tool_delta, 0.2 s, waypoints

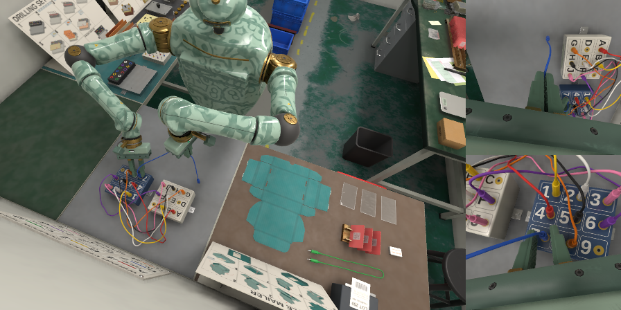R -321 800 313, 4 78 -63, -100 -1 -7, 21. L -110 635 324, 0 100 0, -55 0 -84, 2. Base. Camera 875, 5 89 45, 100 -6 0

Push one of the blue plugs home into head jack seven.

R501500479 L500500500500500500498 B500500500
